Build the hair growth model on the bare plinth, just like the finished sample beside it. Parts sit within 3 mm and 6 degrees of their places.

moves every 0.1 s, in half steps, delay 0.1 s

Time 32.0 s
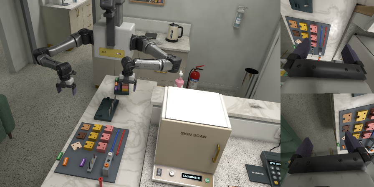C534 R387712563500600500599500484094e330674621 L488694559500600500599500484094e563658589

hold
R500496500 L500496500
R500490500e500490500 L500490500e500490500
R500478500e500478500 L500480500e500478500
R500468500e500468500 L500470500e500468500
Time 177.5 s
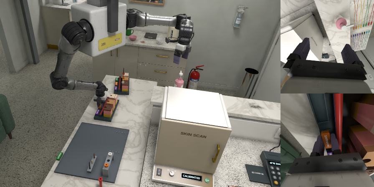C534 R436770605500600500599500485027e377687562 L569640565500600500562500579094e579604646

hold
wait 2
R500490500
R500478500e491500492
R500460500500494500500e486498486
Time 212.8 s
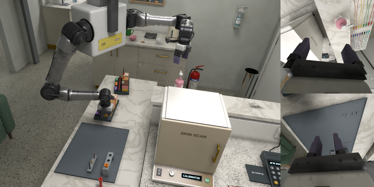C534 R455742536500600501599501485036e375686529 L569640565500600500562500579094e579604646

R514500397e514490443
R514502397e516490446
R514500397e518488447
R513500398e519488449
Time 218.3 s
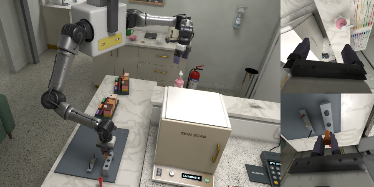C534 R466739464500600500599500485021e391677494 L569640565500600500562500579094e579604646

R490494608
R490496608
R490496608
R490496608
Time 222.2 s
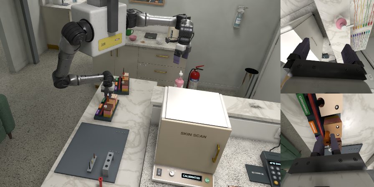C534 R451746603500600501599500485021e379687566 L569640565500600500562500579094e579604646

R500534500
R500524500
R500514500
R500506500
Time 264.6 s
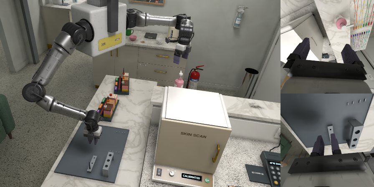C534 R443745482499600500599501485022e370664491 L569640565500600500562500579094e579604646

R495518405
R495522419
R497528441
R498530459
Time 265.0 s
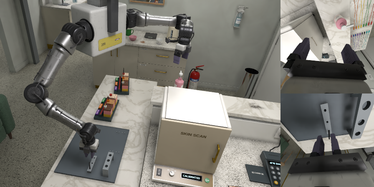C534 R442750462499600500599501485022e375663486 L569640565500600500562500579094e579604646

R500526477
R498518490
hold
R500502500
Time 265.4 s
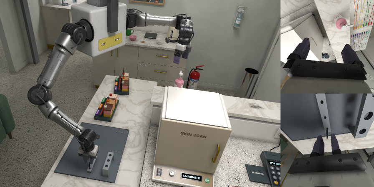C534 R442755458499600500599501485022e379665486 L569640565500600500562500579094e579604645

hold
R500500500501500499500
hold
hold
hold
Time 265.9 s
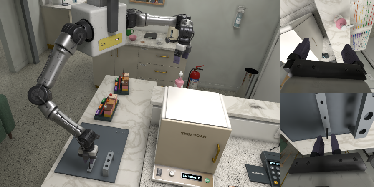C534 R442755458500600500599500485022e379665487 L569640565500600500562500579094e579604646

R500508500
R500516500499500499500
R500530500
R500540500
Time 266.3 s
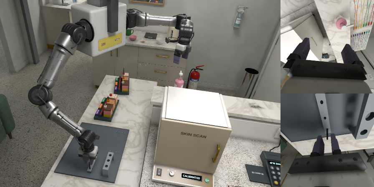C534 R442757457500600500599500485022e380667488 L569640565500600500562500579094e579604646

R500542500
R500536500
R499526501
R500514500
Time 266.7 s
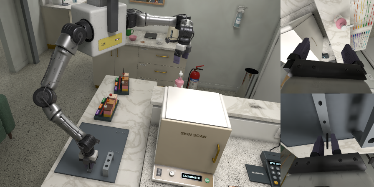C534 R442766457500600500599500485022e384671490 L569640565500600500562500579094e579604645

R500506500
hold
R500500500
R500500500499500501478
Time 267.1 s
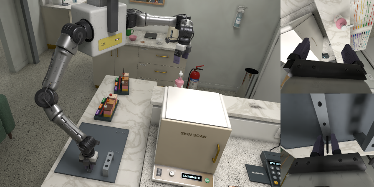C534 R442767458500600500599500485022e385672490 L569640565500600500562500579094e579604645

hold
hold
hold
hold
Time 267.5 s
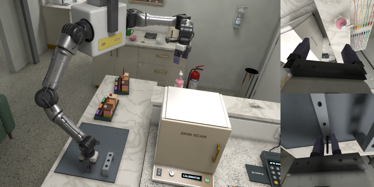C534 R442767458500600499599500485020e385672490 L569640565500600500562500579094e579604646

hold
hold
hold
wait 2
R500490500
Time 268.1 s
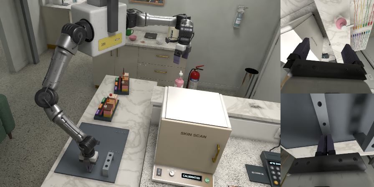C534 R442767458500600499599500485005e385672490 L569640565500600500562500579094e579604646

R500476500
R500458508
R502444524e464470485
R502446555
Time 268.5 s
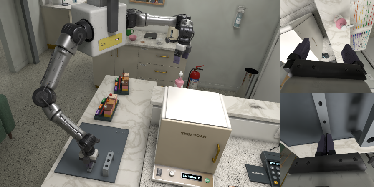C534 R442760459500600499599500485005e380667488 L569640565500600500562500579094e579604646

R508454583
R508466603503500500500
R510474607
R508478606
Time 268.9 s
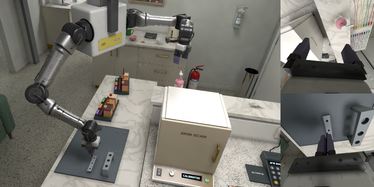C534 R443750478500600499599500485005e372666491 L569640565500600500562500579094e579604646

R510480607
R508482609
R508482609
R510482607e498524537
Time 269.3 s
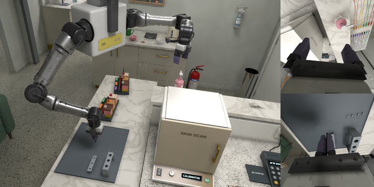C534 R445746498500600500599500485005e370669497 L569640565500600500562500579094e579604646

R510482607
R508482606
R508482609
R510482607
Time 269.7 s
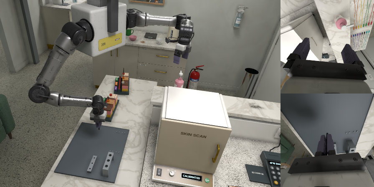C534 R447742522500600500599500485005e369675507 L569640565500600500562500579094e579604645

R508482606e513532558
R508482606e515530559
R508482606e516530566
R510482607e516528572
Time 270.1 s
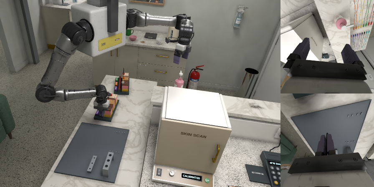C534 R449738546500600500599500485005e372682520 L569640565500600500562500579094e579604645

R510480607503500500500e519524575
R510480607e521522576
R508482606e522518578
R507482607e522514580
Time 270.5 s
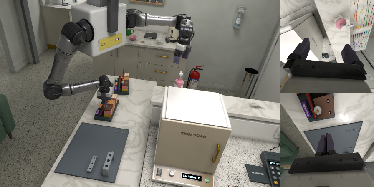C534 R451733572500600501599500485005e377688541 L569640565500600500562500579094e579604645

R510482607e525510580
R510482607e526506579
R508484606e526500579
R507490607e525496578
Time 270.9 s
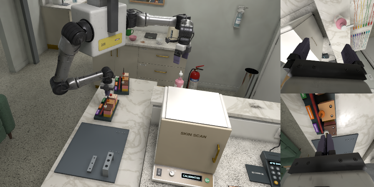C534 R452730593500600501599500485005e381690554 L569640565500600500562500579094e579604645

R507500605501500501500e526494573
R508518592e526496559
R506534573
R503542545
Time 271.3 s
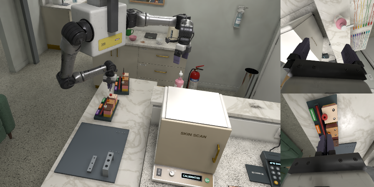C534 R454731618499600501599501485005e388689572 L569640565500600500562500579094e579604645

R500544523
R501534507
R501522501
hold
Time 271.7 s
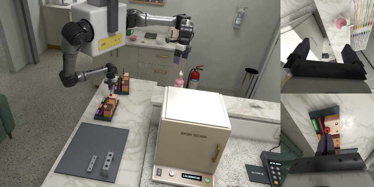C534 R455739623499600501599501485005e389688574 L569640565500600500562500579094e579604645

R499502499
hold
hold
R500500500
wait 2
R500504500
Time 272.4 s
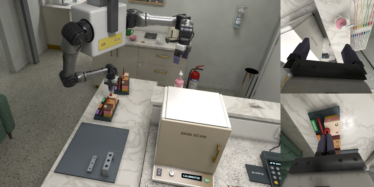C534 R454740623499600501599501485005e389689574 L569640565500600500562500579094e579604645

R499510499499500499500
R499514499
R499516499
R500518500501500499500e506504491
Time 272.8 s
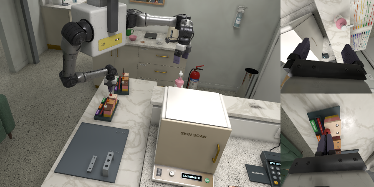C534 R454743622500600500599500485005e389689573 L569640565500600500562500579094e579604645

R500520500
R500524500
R500528500
R500526500
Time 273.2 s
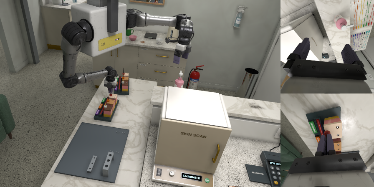C534 R454746622500600501599500485005e390689572 L569640565500600500562500579094e579604645

R500522500
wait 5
R500508500
R500502500
R500498500
R500494500
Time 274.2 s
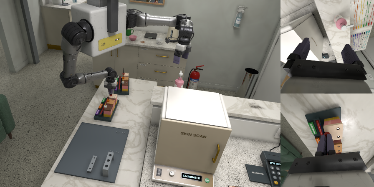C534 R454747622500600501599500485005e390689572 L569640565500600500562500579094e579604646

hold
R500498500
hold
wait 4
R500504500
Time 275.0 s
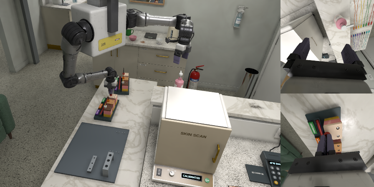C534 R454747622500600501599500485005e390689572 L569640565500600500562500579094e579604645

R500506500500500500513
hold
hold
hold
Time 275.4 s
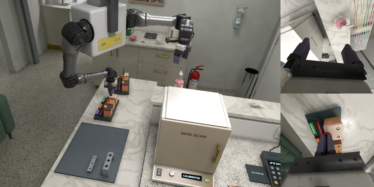C534 R454747622500600501599500485011e390689572 L569640565500600500562500579094e579604645

hold
hold
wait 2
R500492500500500500540
R500478500500500500540
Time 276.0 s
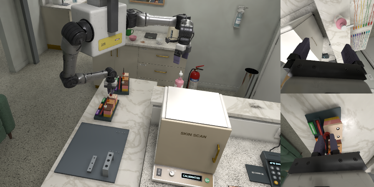C534 R454747622500600501599500485018e390689572 L569640565500600500562500579094e579604645

R500456500500500500540e496498501
R499434501500500500540e492496503
R490416502500500500540e485492510
R476410505499500501540e473488513
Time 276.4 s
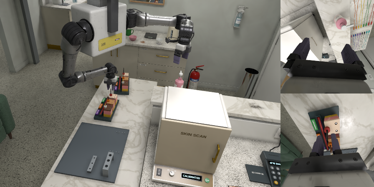C534 R454735623501600501599500485029e389689573 L569640565500600500562500579094e579604646

R445430508499500501540e455484506
R418458512500500500540e436478494
R408480514500500500540e432476487
R417490514500500500533e440476484
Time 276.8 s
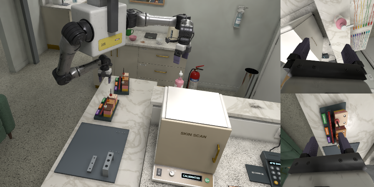C534 R440722624500600501599500485065e379685574 L569640565500600500562500579094e579604646

R432494512e453480485
R446496509
R465498505
R479500502
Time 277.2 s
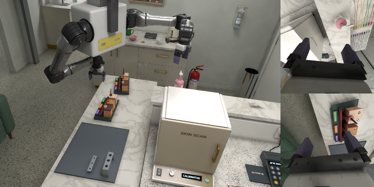C534 R426721627500600501599500485094e368680570 L569640565500600500562500579094e579604646

R492500503
hold
R500500500
hold
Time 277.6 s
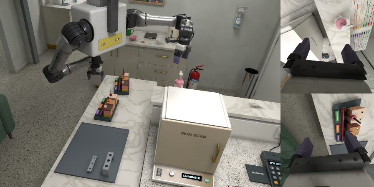C534 R425721627500600501599500485094e366679570 L569640565500600500562500579094e579604646

hold
hold
hold
hold
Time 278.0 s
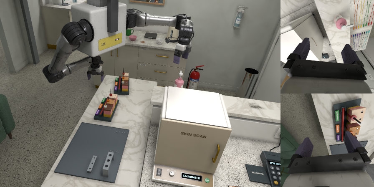C534 R425721627500600501599500485094e366679570 L569640565500600500562500579094e579604646

hold
hold
hold
hold
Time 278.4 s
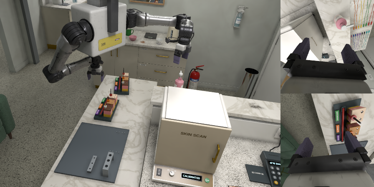C534 R425721627500600501599500485094e366679570 L569640565500600500562500579094e579604645

done
